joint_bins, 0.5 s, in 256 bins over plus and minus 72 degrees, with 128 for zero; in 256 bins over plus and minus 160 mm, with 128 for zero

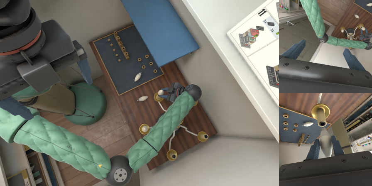R joints 72 38 -82 80 111 -100 -110, 788 -193 300, -57 25 -78, -44 -90 3, 34. L joints 124 1 -71 91 126 -89 43, 464 -317 932, -6 -28 -96, 83 51 -20, 110. Torso joints 917. Base. Camera 601 -400 1215, 5 24 -97, 99 -11 2

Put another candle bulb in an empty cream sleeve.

127 127 128 127 127 128 127 69 128 128 128 128 128 128 128 255 128 128 128 128
